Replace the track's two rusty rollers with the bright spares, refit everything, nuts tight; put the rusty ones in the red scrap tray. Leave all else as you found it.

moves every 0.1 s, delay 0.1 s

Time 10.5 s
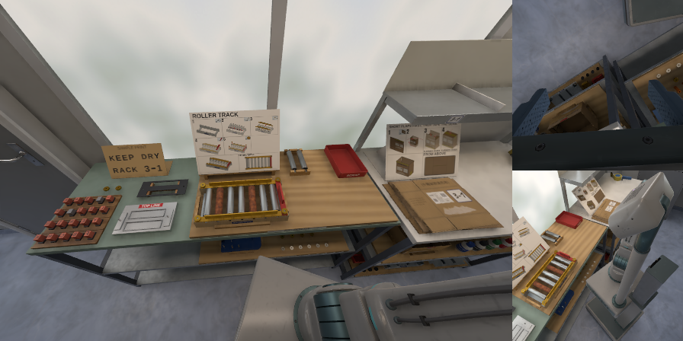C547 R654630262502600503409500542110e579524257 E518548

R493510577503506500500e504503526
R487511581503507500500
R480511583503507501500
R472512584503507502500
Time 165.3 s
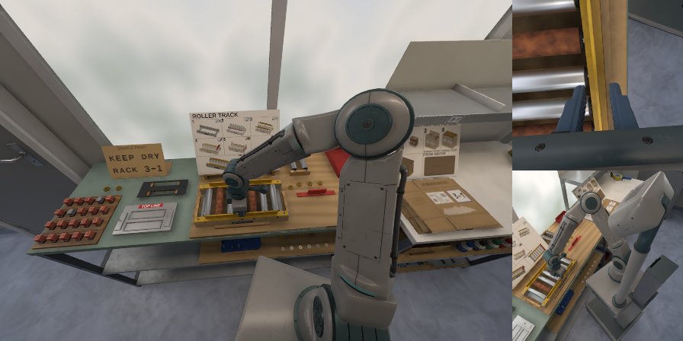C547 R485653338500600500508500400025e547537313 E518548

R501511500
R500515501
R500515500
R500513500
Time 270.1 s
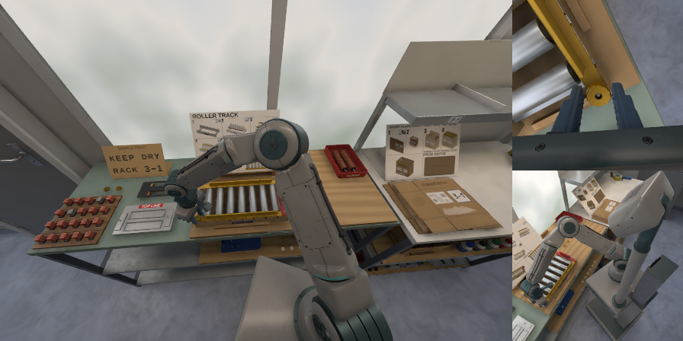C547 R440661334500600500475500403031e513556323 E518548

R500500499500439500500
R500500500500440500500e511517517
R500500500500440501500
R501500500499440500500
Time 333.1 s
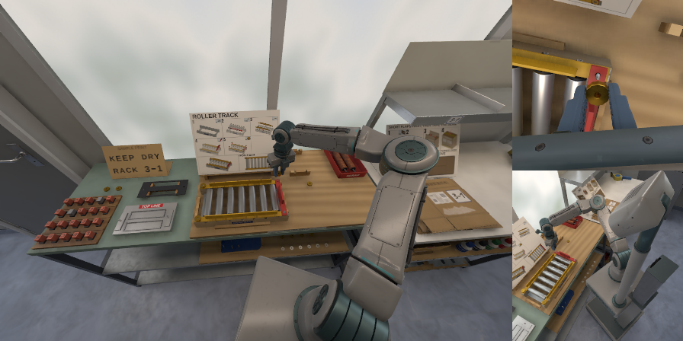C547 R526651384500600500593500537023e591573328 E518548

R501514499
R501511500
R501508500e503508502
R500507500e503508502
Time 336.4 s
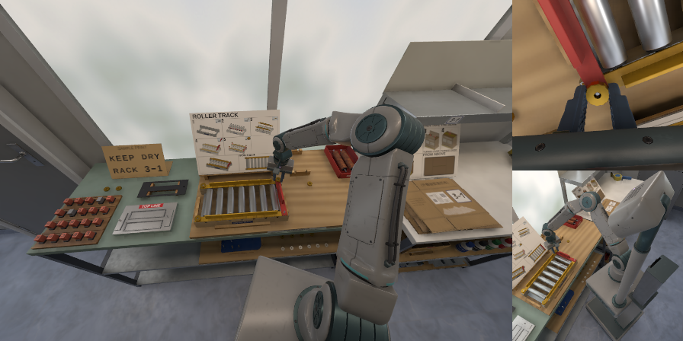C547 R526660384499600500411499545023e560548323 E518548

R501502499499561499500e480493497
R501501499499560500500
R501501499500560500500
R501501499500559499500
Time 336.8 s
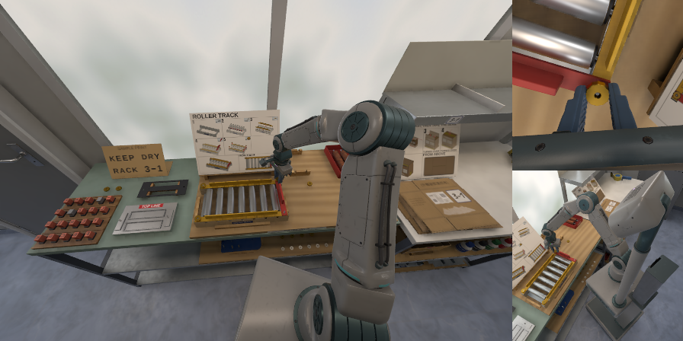C547 R526660384499600500473500596023e552545321 E518548

R501501500500551499500
R501501500500540499500e488499499
R501501500500523500500
hold
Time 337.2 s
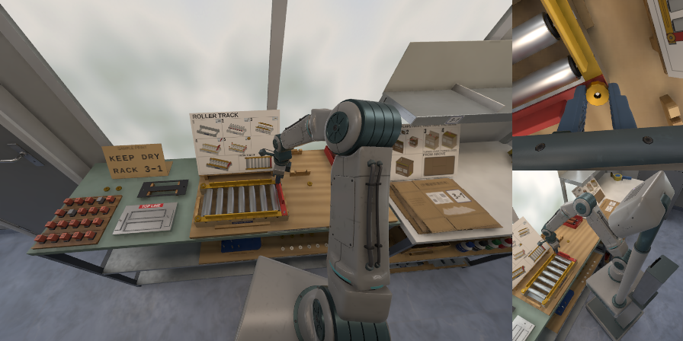C547 R526660384500600500537500593023e547544321 E518548

hold
hold
R501501500500498500510
R500501500500495500508
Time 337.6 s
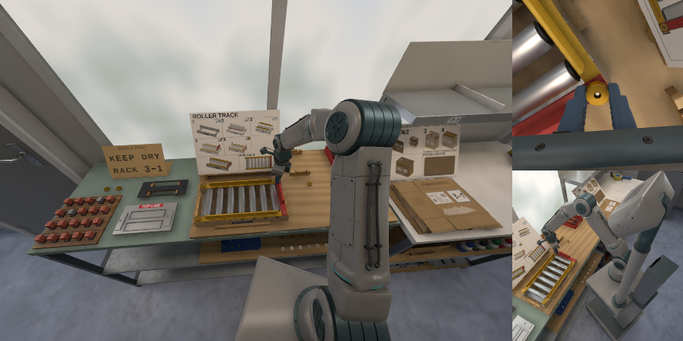C547 R526660384500600500540500592024e547544321 E518548

R500501500500485500500
R499500500500472500500
R500500500500457500500
R500500500500447500500
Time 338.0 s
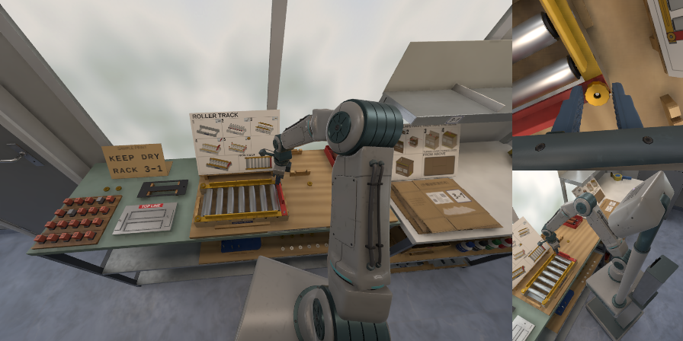C547 R526660384500600500514500599031e550545321 E518548

R500500500500441500500
R500500500500440500500e522507505
R500500500500440500500
R500500500500440500500
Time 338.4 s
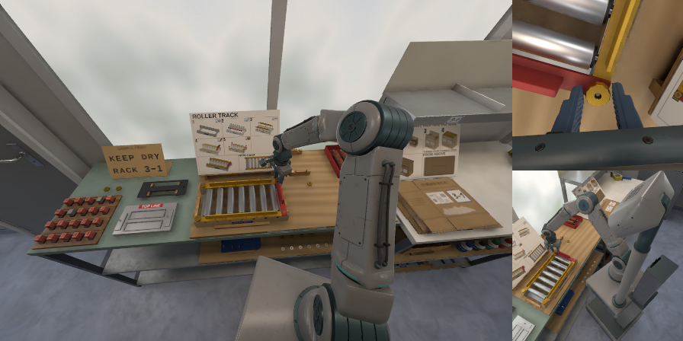C547 R526661384500600500438500579031e558547323 E518548

R500500500500440500500
R500500500499440500500e523512504
R500500500499440500500
R500500500500440500500
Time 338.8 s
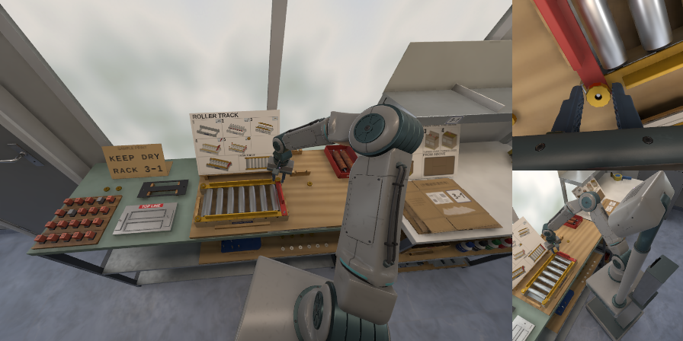C547 R526660384500600500401500517031e564550324 E518548

R500499500500440501500
R500500499500440501500e522514505
R500500500500440500500
R500500500500440500500
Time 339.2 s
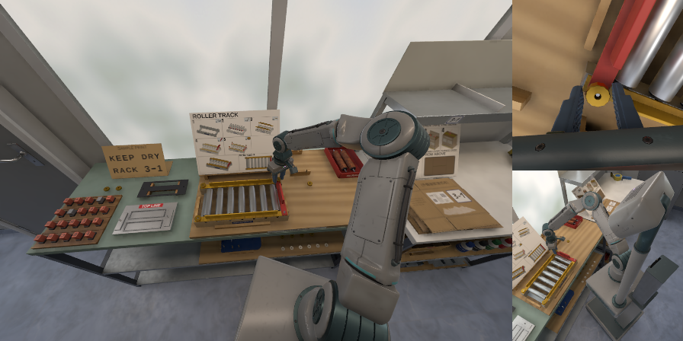C547 R526660384500600500428500431031e575556326 E518548

R499500500500440500500e519517504
R500500500500440500500
R500500500500439501500
R500500500500439501500e516517504
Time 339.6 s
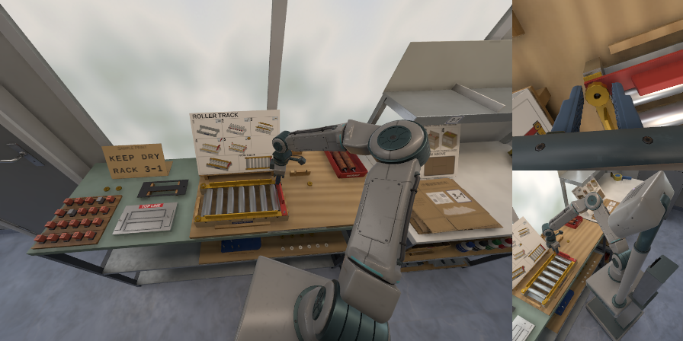C547 R526660384500600500503500400031e581563327 E518548

R500501500500440500500
R500500500500440500500e514518504
R500500500500440500500
R500500500500440501500
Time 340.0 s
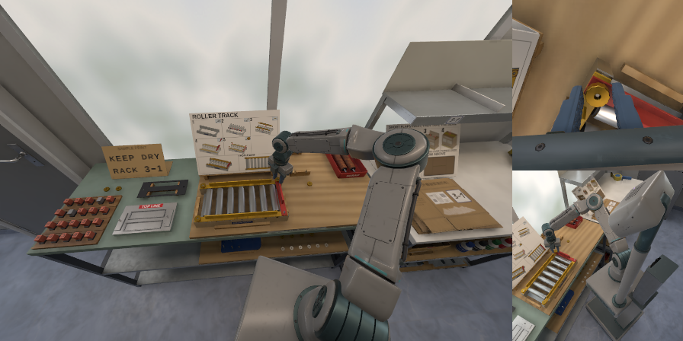C547 R526660384500600500569500428031e586568329 E518548

R500500500500440501500e512518503
R500500500500441501500
R500500500501450500500
R500500499501463500488e506510501
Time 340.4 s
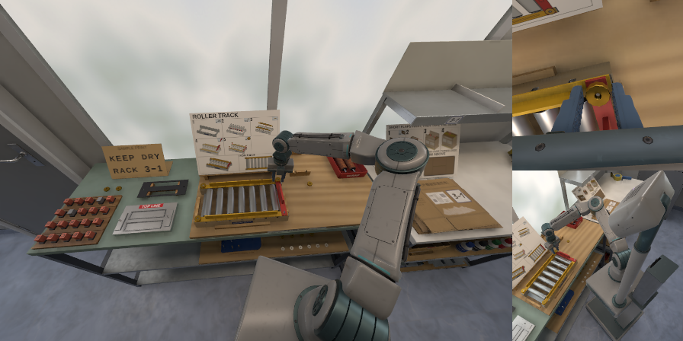C547 R526660384500600500599500512031e591576330 E518548

R499500499500480500500
R500500500499496500500
R500500500500514500500
R500500500500528500500
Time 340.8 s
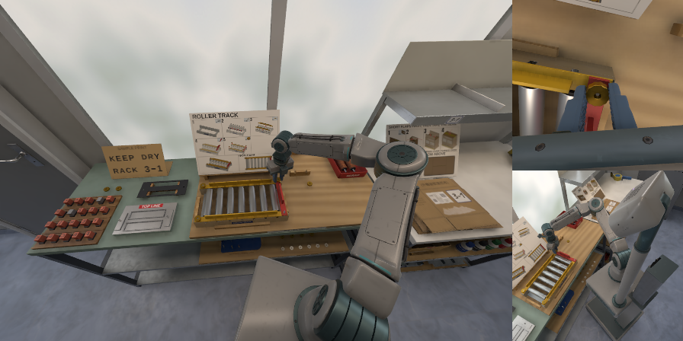C547 R526660384500600500594500535023e592578330 E518548

R500500500500542500500e494489498
R500501500500553500500
R500500500500559500500e491485497
R500500500500560500500
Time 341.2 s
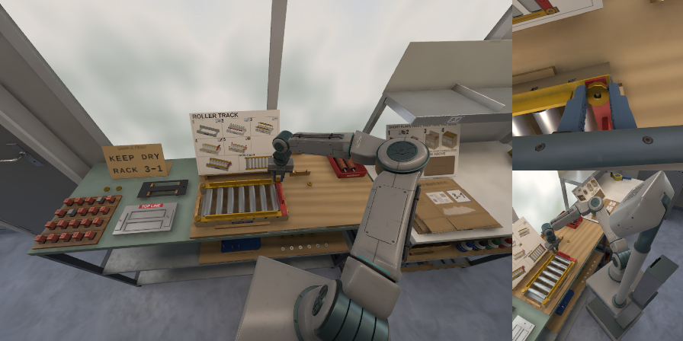C547 R526660384500600500596500473023e588572329 E518548

R500500500500560499500
R500501500500561499500e487483497
R500501500500561499500
R500500500500560500500
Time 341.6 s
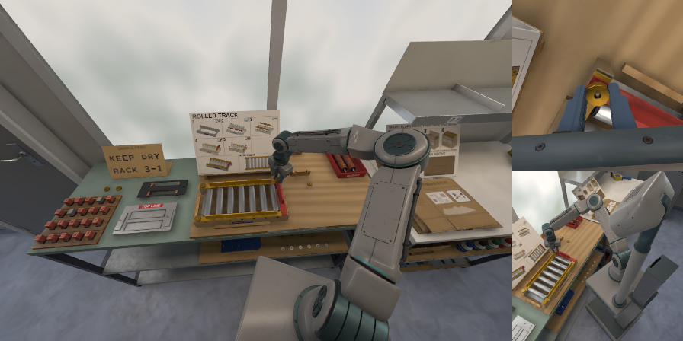C547 R526660384500600500553500415023e585566328 E518548

R500500500500560500500
R500500500499560500500e484485496
R501500500499560500500
R501500500500561500500e484487497
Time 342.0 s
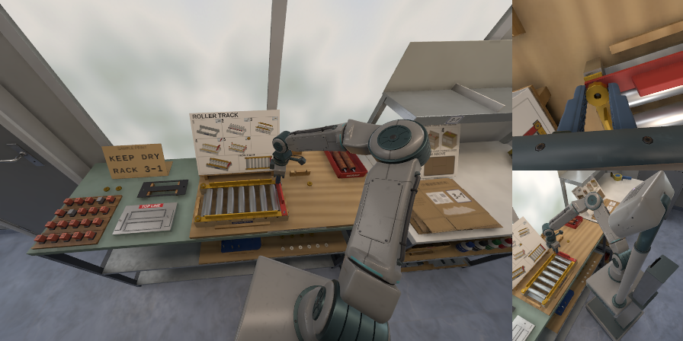C547 R526660384500600500463500407023e577558326 E518548

R501500500500561499500
R501500500499560499500
R501500500499560499500
R501500500500560499500e480488496
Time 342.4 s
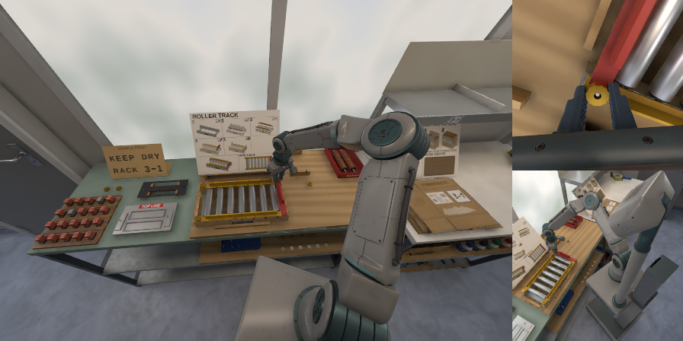C547 R526660384500600500406500465023e569553325 E518548

R501500500500560499500
R501500500500560499500
R501500500500561499500
R501500500500561499500e480491496
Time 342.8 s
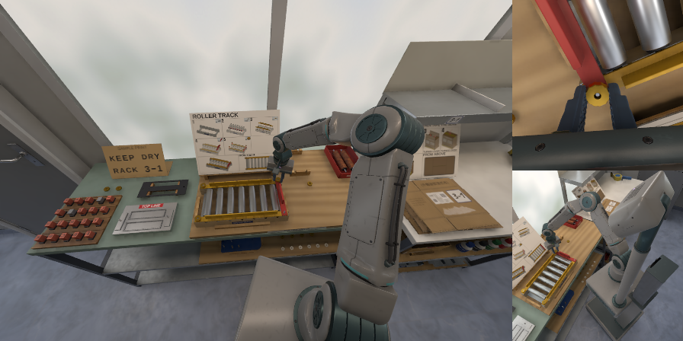C547 R526660384500600500411500546023e560548323 E518548

R501500500500560499500
R501500500500560499500
R501500500500560499500
R501500500500558499500
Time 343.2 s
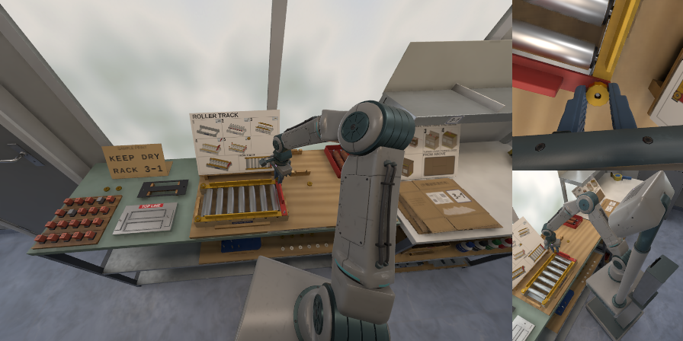C547 R526660384500600500475500597023e552545322 E518548

R501500500500550500500e485497497
R501500500500538500500
R501500500500521500500
R501500500500508500500
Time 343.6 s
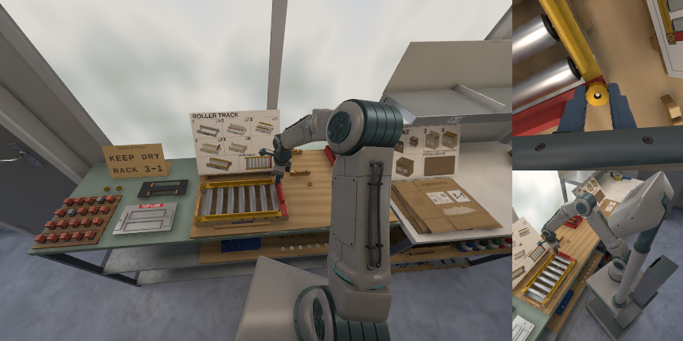C547 R526660384500600500533500594023e548544321 E518548

hold
hold
R501500500500498500510
R501500500500495500508
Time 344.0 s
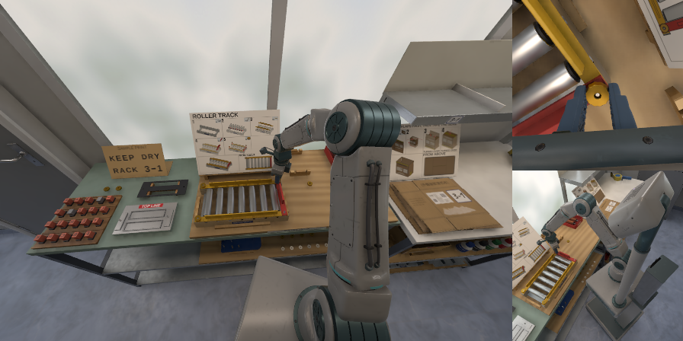C547 R526660384500600500540500592023e547544321 E518548

R501500500500485500500
R500500500500473500500
R499500500500457500500
R500500500500446500500e520505504
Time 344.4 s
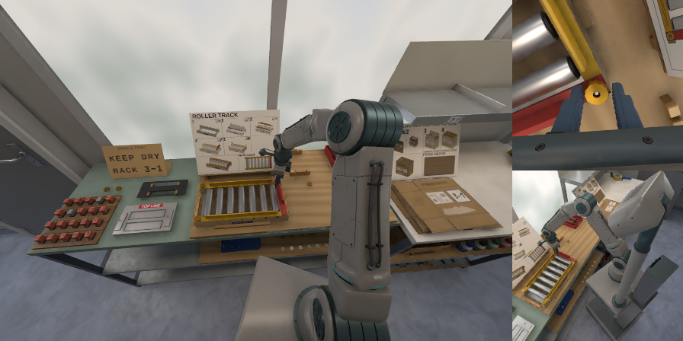C547 R526660384500600500521500598031e549544321 E518548

R500500500500441500500
R500500500500440500500
R499500499500440500500
R500500500500440500500e523510505
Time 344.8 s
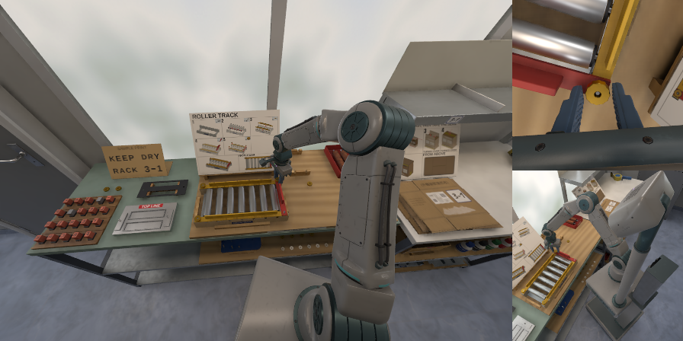C547 R526660384500600500438500578031e558547323 E518548

R501500500500440500500
R501500500499440500500
R499500500500440500500
R499500500500440500500e522513505
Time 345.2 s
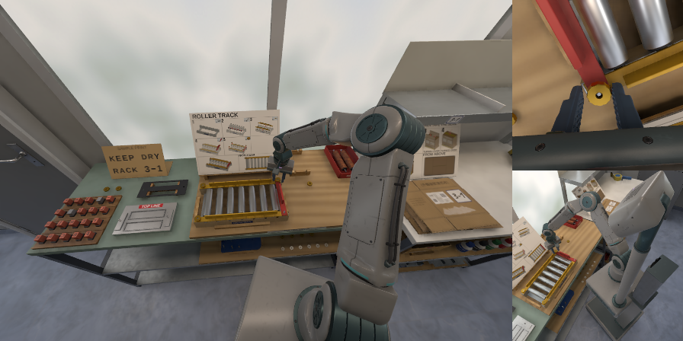C547 R526660384500600500401500517031e565550324 E518548

R500500500500440500500
R501501500500440501500
R500501500500440501500
R500500499500440500500e519516504
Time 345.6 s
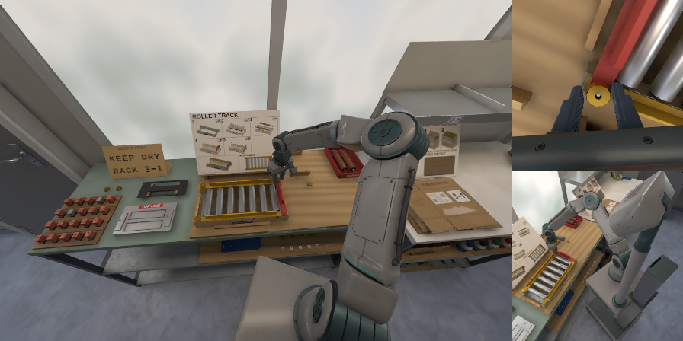C547 R526660384500600500421500438031e573556326 E518548

R500500500500440500500
R500500500500440500500
R500500500500440500500e516517504
R499500499500439500500
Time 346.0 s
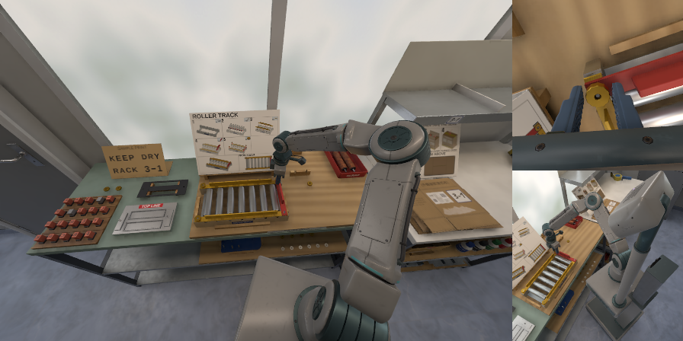C547 R526660384500600500492500400031e580562327 E518548

R500500500500440500500
R500500500500440501500e514518504
R500500500500440501500
R500501500500440500500e513519504
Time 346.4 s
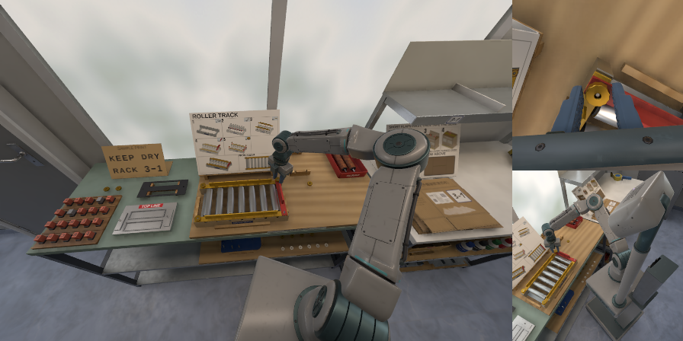C547 R526660384500600500569500428031e586568329 E518548

R500500500501440500500
R500500500500441500500
R500500500500450501500e508514502
R499500500500462500488
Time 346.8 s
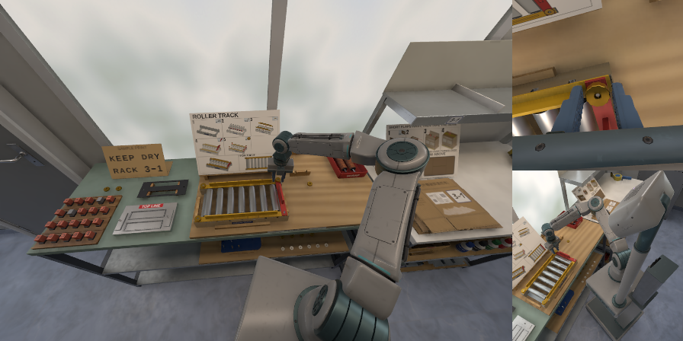C547 R526660384500600500600500502031e590575330 E518548

R500500500500480500500
R500499499500496500500
R500499499500514500500
R500500499500528500500e498495499
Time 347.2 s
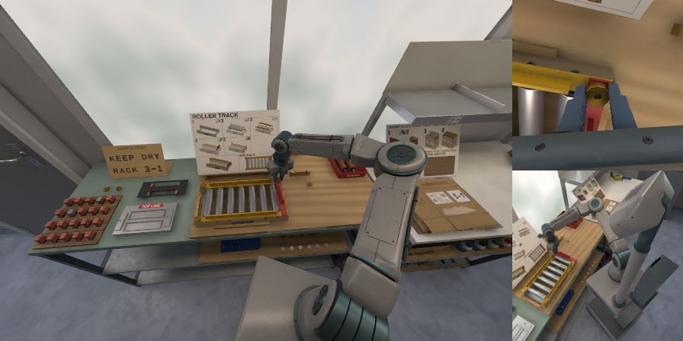C547 R526661384500600500594500533023e591577330 E518548

R500500499500543500500
R500500499500553500500
R500500499500559500500e490484497
R500500499500561500500
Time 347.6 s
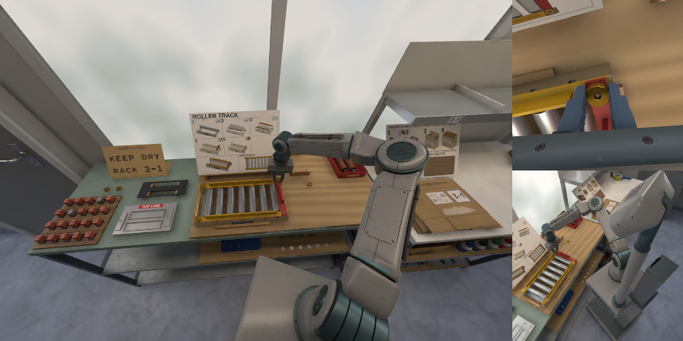C547 R526661384500600500596500473023e589573329 E518548

R500500499500561500500
R500500499500560499500e487483497
R500500499499560499500
R500500499499560500500
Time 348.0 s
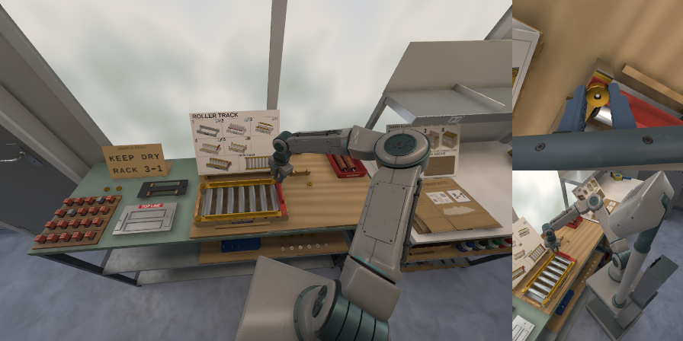C547 R526660384500600501544500410023e584566328 E518548

R500500500499561500500e485483496
R500500500500560499500
R500500500500560499500e483485497
R500500500500560499500
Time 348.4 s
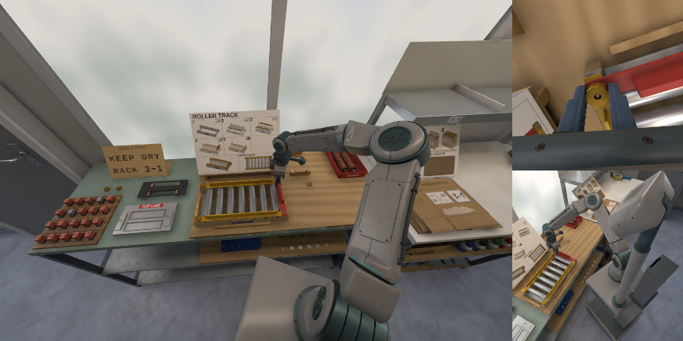C547 R526661384500600500463500407023e577559327 E518548

R500499500500561500500
R500500500500561500500
R500500500500560500500e481488496
R501499500500560500500
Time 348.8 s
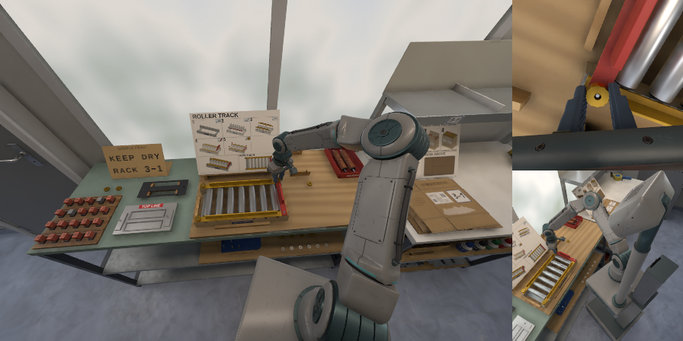C547 R526661384500600500406500465023e569553325 E518548

R501499500500560500500
R501499500500560499500
R501499500499560499500e480491497
R501499500500560500500
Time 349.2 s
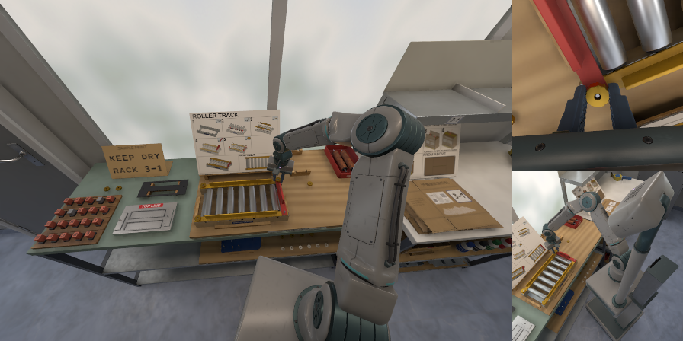C547 R526661384500600500407500537023e563549324 E518548

R501499500500561500500
R501499500500560499500
R501499500500560499500e480494497
R501499500500558499500
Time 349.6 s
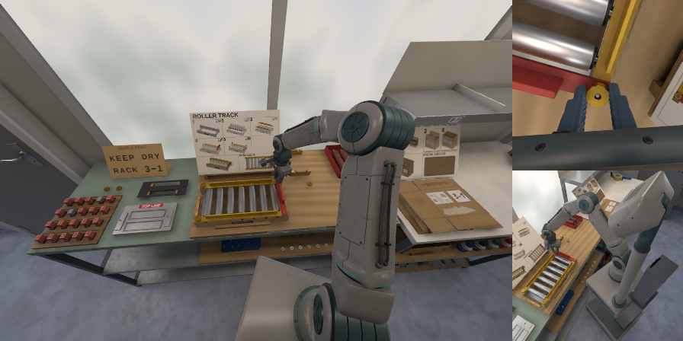C547 R526661384500600500475500597023e553546322 E518548

R501499500500550499500
R501499500500538499500
R501499500500522500500
hold
